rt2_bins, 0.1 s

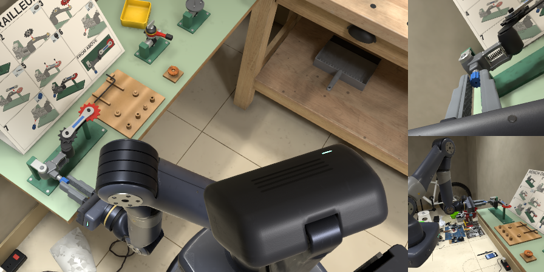R 419 309 73, 92 38 0, 36 -87 -32, 14. Base. Camera -107 352 1147, 37 -31 -87, -56 -83 6

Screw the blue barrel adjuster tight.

0 128 128 128 135 131 128 236 128 128 128
